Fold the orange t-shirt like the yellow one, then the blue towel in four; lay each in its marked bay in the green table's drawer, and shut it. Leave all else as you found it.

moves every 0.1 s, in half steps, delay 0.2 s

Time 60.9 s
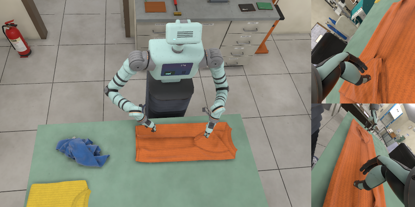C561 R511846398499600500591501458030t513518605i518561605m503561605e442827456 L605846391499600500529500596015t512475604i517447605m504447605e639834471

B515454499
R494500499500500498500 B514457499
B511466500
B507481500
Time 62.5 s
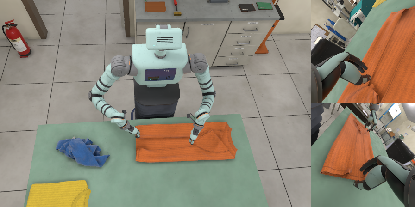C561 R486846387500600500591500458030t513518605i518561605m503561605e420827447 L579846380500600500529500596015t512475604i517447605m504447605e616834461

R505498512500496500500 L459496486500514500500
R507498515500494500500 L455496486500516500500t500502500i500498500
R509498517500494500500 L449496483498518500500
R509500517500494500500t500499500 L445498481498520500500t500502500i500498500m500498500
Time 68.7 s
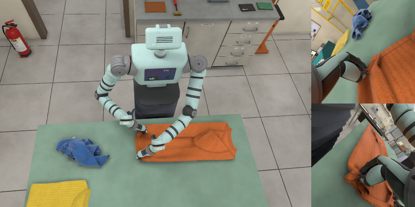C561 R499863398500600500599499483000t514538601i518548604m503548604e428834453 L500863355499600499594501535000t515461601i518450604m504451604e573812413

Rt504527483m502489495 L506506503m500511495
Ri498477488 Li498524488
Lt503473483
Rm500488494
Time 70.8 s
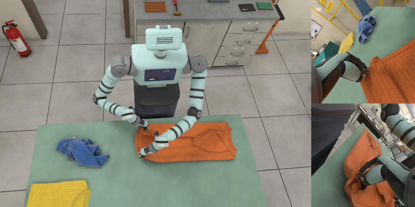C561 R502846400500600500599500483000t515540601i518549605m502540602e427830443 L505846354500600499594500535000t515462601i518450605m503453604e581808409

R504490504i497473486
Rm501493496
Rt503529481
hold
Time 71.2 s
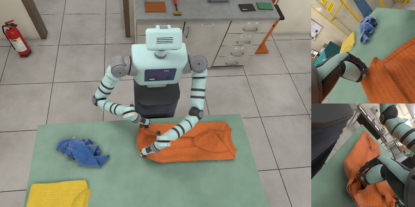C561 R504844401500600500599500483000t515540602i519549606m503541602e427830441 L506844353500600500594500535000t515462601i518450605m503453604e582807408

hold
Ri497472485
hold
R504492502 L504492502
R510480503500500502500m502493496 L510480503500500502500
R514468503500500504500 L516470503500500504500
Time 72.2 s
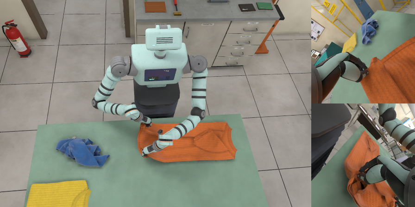C561 R507837401497600499598503483000t515540602i519549606m504541603e429826430 L510837353497600499594503535000t515461601i518450605m503453604e588806408

R535452507499498506500e529462424 L538454503501500508500
R538454505501500506500e535460425 L540456506501500508500
R542454506501500506500e543458428 L542456506499500508500
R545456508499500506500e548456434 L546458506499502506500
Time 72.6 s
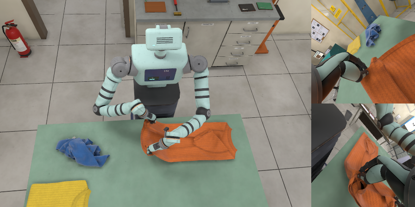C561 R514827402492600499598508483000t515540602i519549606m504541603e435818414 L517827354491600499593508535000t515461601i518450605m503453604e596805408

R545460508499500506500e549456442 L546462506499502506500
R546464506499500506500e551458450 L543466508499500506500
R544470506499500506500e550462458 L542470506502500504500
R539474508500500504500 L540474506502500504500i498525487
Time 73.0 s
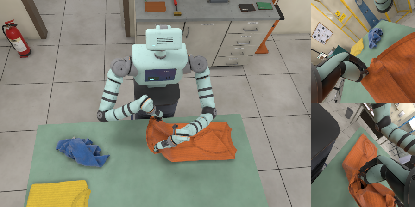C561 R523818403486599499598513483000t515540602i519549606m504541603e446807400 L527819355486599498593514534000t515461601i518450605m503453604e605803410

R534478505500500502500 L534480505500500504500
R524484504 L524486504
R512492503500500500500 L510490503500500502500
hold
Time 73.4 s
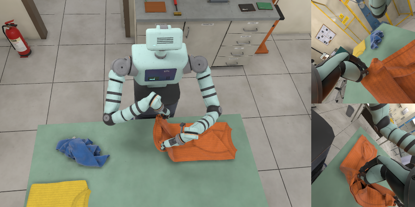C561 R532813404483599499597517483000t515540602i519549606m504541603e455801394 L535814356483599498592516535000t515461601i518450605m503453604e611802412

hold
hold
L500496502
hold
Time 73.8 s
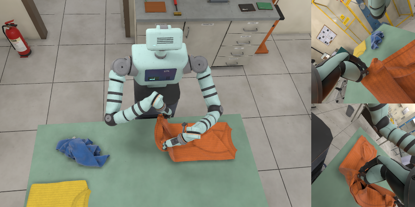C561 R532813404483599499597517483000t515540602i519549606m504541603e455801394 L536814356483598498592517535000t515461601i519450605m503453604e611802412

R500496504
hold
hold
hold
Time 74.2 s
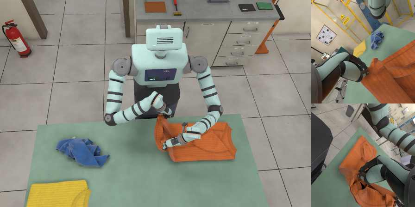C561 R532812404483599499597517483000t515540602i519549606m504541603e455800394 L536814356483598498592517535000t515461601i519450605m503453604e611802412

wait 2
B500504500
B500513500
B500525500
R512498503 B500536500
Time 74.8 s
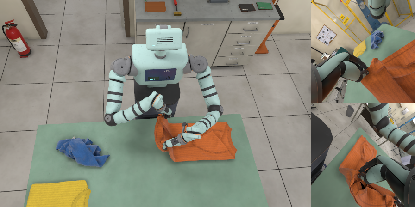C561 R534812404484599499597516483000t515540602i519549606m504541603e458800394 L537814356483599498592516535000t515461601i519450605m503453604e614802412

B500545500
B501554500
B501559500
L500498502 B500562499
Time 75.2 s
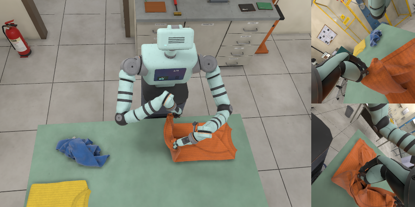C561 R554813406483599498597517483000t515540602i519549606m504541603e478800395 L558814358483598498592517535000t515461601i519450605m503453604e633802414

B500563499
B500562500
B500558500
B500551500
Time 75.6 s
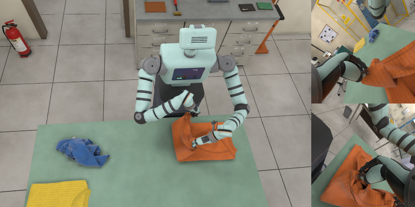C561 R582813409483599499597517483000t515540602i519549606m504541603e505801398 L585814360482598498592517534000t515461601i519450605m503453604e661802416

B500543500
B500534500
B500523500
B500511500
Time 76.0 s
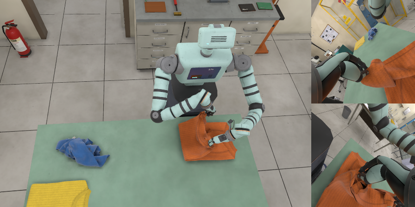C561 R603813411482598499597517483000t515540602i519549606m504541603e524801400 L606814362482598498592517534000t515461601i519450605m503453604e680802418

hold
hold
hold
hold
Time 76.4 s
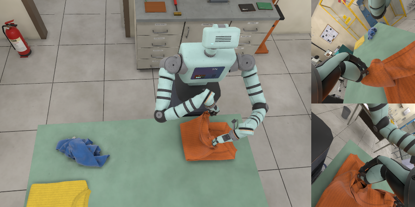C561 R604813411483599499597516483000t515540602i519549606m504541603e527801401 L607814362483598498592517534000t515461601i519450605m503453604e683802418

hold
hold
hold
hold
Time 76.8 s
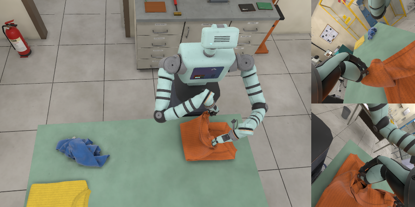C561 R605813411483598499597517483000t515540602i519549606m504541603e527801400 L608814362482598498592517534000t515461601i519450605m503453604e683802418

hold
hold
hold
R510502503 L510502503500500502500
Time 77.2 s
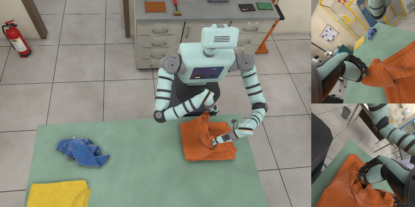C561 R604813411483599499597517483000t515540602i519549606m504541603e527801401 L607814362483598498592517534000t515461601i519450605m503453604e683802418

R520506504500500502500 L520506502500500504500
R526510504500500504500 L526508502499500506500
R528512504 L528510502499500506500
R530512505500500502500 L530514501499500506500
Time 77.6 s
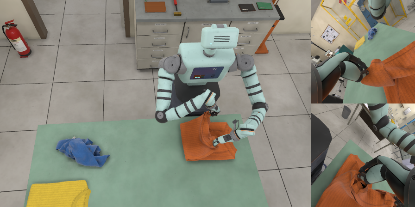C561 R608814411481598499597518483000t515540602i519549606m504541603e531801400 L611815362480598498592520534000t515461601i519450605m503453604e685804421

R530514505498500504500 L532516501499500506500
R532518505498500504500e535516509 L534518501499500506500
R534522505500500504500 L534520501499500508500
R536524505 L534522501499500508500
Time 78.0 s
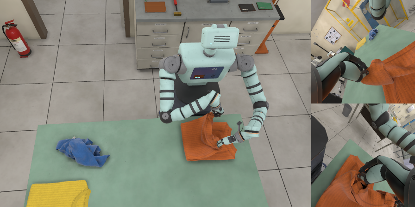C561 R615819412478598498596521482000t515540602i519549606m504541603e538803401 L618820362475597498591524534000t515461601i519450605m503453604e689807426

R536524503498498502500 L536526501499500508500
R534526505498498504500e530502505 L536528501499498510500
R534528505500500504500e526492498 L534528501497498510500
R534530503500500504500 L534530501497500508500
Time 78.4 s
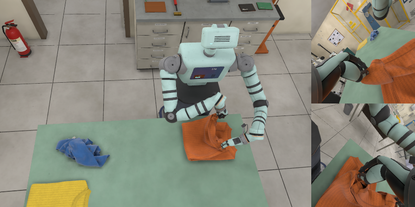C561 R623825412475597498596524483000t515540602i519549606m504541603e545804403 L626826362468595497588531535000t515461601i519450605m503453604e692812432

R532532503 L534532501499500506500
R532534503498500502500 L532534501499500506500
R530536503 L530536503499500508500
R528536504500500502500 L528536502499500506500
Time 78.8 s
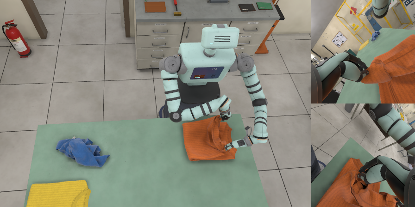C561 R631833412472596497595527483000t515540602i519549606m504541603e552806405 L634833362462592496586537534000t515461601i519450605m503453604e693816437

R524534504500500502500 L526536500499500506500
R522534502 L520534500499500506500
R518534502500500502500 L518534502499500506500
R514532503 L516532501497500506500
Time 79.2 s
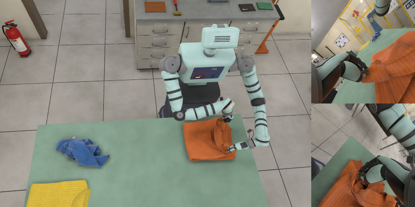C561 R637842413470595497594529483000t515540602i519549606m504541603e557809409 L640842362457590496584542534000t515461601i519450605m503453604e692819440

R512530503498500502500 L512530501498500504500
R510528503498500502500e512500505 L510528501500500504500t503473482
R508526503500500502500e510488495 L508524501500500504500
R506524501500500502500e509486493 L506522501500498504500
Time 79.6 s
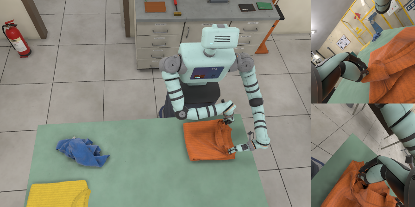C561 R640849413468595497593532483000t515540602i519549606m504541603e560810411 L644850361452588496582546533000t515461601i519450605m503453604e690821441

R504520500500500502500e508492497 L504520502
Re504496498
R498500502 L498500502
hold
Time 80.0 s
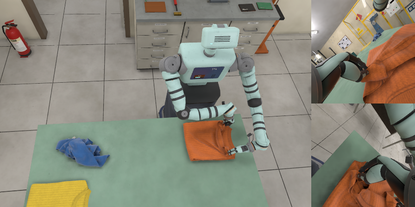C561 R642854413466594497593533483000t515540602i519549606m504541603e562808410 L645854361451587495581548534000t515461601i519450605m503453604e689822441

L498496502
hold
hold
R498496502
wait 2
R496498502500500498500 L498496502500502496500t502475485i498523489m501510495
R496498502501500494500t501521487i497478489m500495497 L496498502501502492500t502478487i498521490
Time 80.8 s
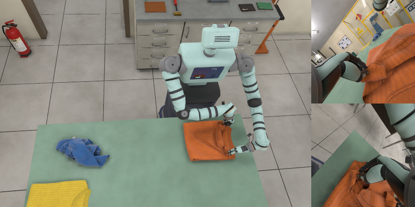C561 R642854413466594497593533483000t515540602i519549606m504541603e562808410 L645854361451587495581548534000t515461601i519450605m503453604e689822441

R496498500499500492500t499504498i498491496m500503501 L494498501501500488500t500484492i498517493m500507497
R494500499499500492500t498492502i499498499m500507502 L494498501501498486500t499499500i500507498m499500500
R494500501501500490500t497485502i499504499m500513502 L494498503501500484500t498511503i501498500m499495501
R494500501501500490500t497488503i499499499m500509503 L494500503502500482500t499511503i502499500m500496501
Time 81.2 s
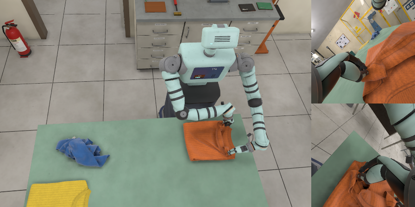C561 R641854412470595497594529483000t515539602i519550606m503541603e559810410 L644855361457590496584542534000t514462602i516450605m504452605e689821441

R494502499501500490500t498487501i499506499m500510501 L494500501502500480500t498517502i502492500m500491500
R496502502501500488500t499496500i500502500m500503500 L494498501502500480500t499507501i501497500m500498500
R494502501501500488500t500493500i500508500m500507500 L494498501502500480500t500508500i500494500m500494500
R494502499501500490500t500499500i500503501m500501500 L494500503502500482500t500501500i500498500m500499500
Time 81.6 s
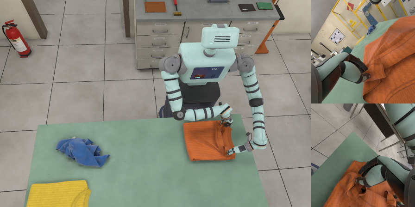C561 R641855412478597498596521483015t512525605i517552605m503553605e554813410 L644856361470595497589529535016t512475605i518446605m503446605e691820439

R494500499501500490500t500494500i500507500m500506500 L494500503501500484500t500506500i500493500m500493500
R496500502501500490500t500498500i500502500m500501500 L494498501501500484500t500502500i500498500m500498500
R496500502501500492500t500493500i500507500m500507500 L494498501501500486500t500506500i500494500m500493500
R498500502501500494500 L496498502501500490500
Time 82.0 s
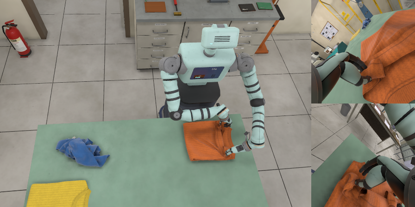C561 R640856412486599498598514483024t512521604i518558605m503558605e550815411 L643856362483599499592516535025t512480605i518441605m503442605e691818438

R508500501501500494500 L504498504
R520500502500500496500 L512498505
R528498502500500496500 L518498506
R530498501501500494500 L522498506
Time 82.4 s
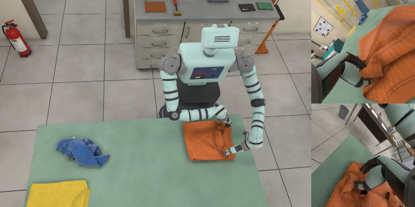C561 R642857412491600499598509483035t512516604i518563605m503564605e551816412 L644857362489599499593510535035t512484605i518437605m503437605e692817438

R530498501501502494500 L523498508
R530498501501504494500 L523498508e505502507
R530498501499508494500 L526498506e505502507
R528498500499512494500e524494502 L530498507e509498507
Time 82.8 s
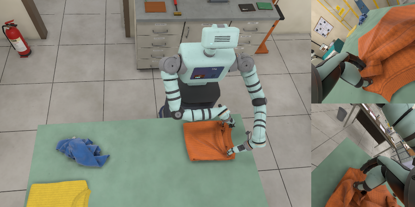C561 R649857412494600500598506482036t512516604i518564605m503564605e556816414 L649857363489599499593510535035t512484605i518437605m503436605e694817440

R528500502501516494500e523484494 L534498507500500498500
R524500502500516496500e523480494 L536500507
R520494502498516496500e518484496 L536500507
R514488501498518496500e514488497 L534498507
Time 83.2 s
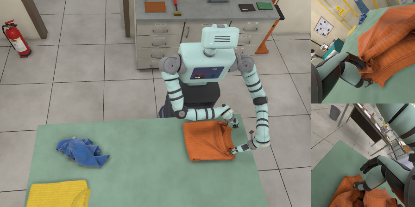C561 R656858412498600500596502473036t512516604i518564605m503564605e561813414 L657857364490599499593510535035t512484605i518437605m503436605e697817442

R510474503500518496500e513482491 L526492506
R506460503500516498500e514470481 L520482504
R498460502498516500500e510466479 L514472503
R494466501500518500500e506468478 L508464503500500498500
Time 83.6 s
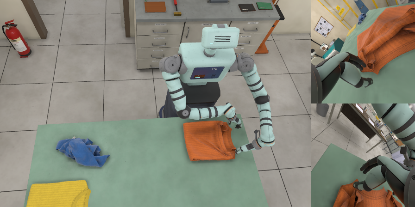C561 R660854412500600500592500460036t512516604i518564605m503564605e564809411 L664857365490599499593510535035t512484605i518437605m503436605e700815443

R488472501500516500500e504472482 L500464502500500496500
R484474501500514500500e499480486 L494468501501500492500
R482476500500514500500e497482488 L486468499501500492500
R480480500500514500500e495484488 L482472498501500494500
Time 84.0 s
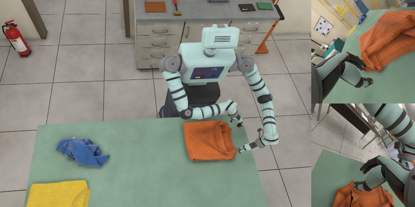C561 R658847412500600500586500449036t512516604i518564605m503564605e565803407 L665850365492600499593508535035t512484605i518437605m503436605e703812442

R478484498500512500500 L482476498501500494500
R478486500500512500500 L482478500501500494500
R480488502500510502500 L480480500501500494500
R480490500500508502500 L480482498
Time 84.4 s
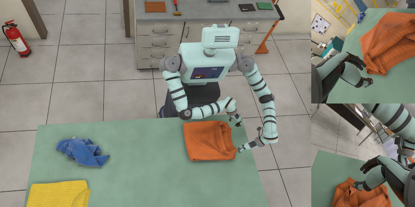C561 R654844411501600500580500440036t512516604i518564605m503564605e562801405 L662845365497600500594502535035t512484605i518437605m503436605e703809440

L488488499500500498500
hold
hold
R486498501t501501500i500499500m500499500 L486496503t500499500
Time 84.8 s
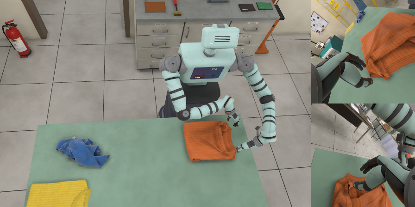C561 R651842411500600500577500436036t512516604i518564605m503564605e561801405 L660842364500600500594500535035t512484605i518437605m503436605e703808438

R474498498500498500500t501503500i500497500m500497500 L474496504t500497500i500502500m500503500
R468498495500496500500t501505499m500498499 L466498503t501495500m500501500
R464498495500496500500t501514497i500491498m500496498 L462498503t501487497i499507499m500504499
R460500494500496500500t500503500i500496500m500496500 L458500500t500497500i500503500m500504500
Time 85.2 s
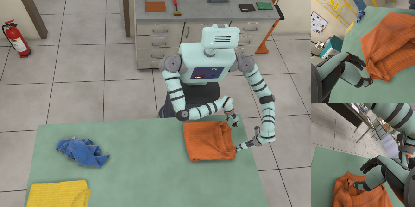C561 R648842410500600500578500437033t513517604i518562605m503562605e557802404 L656842364500600500594500535033t512483605i518437605m503437605e701809438

R458502494500496500500t500508499i500494499m500497500 L456500502t500495499i500503500m500503500
R456502494500496500500t499496502i500501501m500500501 L454500502t501486496i500509498m500506499
R454504494500496500500t499501501i500496500m500496500 L452502502t500499500i500503500m500503500
R452506494500494500500t500501501 L450504502t500500501i500503500m500504500
